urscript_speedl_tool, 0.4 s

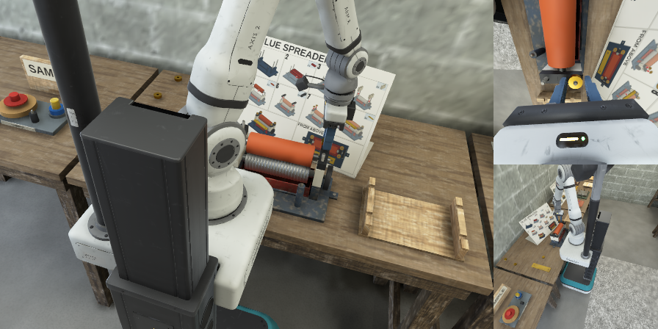R 240 635 805, 0 100 0, 17 0 99, 34. Base. Camera 794, 4 67 74, 100 -6 0

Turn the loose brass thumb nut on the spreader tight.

speedl(in_tool([0.000, 0.000, 0.000, 0.00, 0.01, -2.13]), a=5)
rq_move(176)
set_base([0.000, 0.000, 0.000])
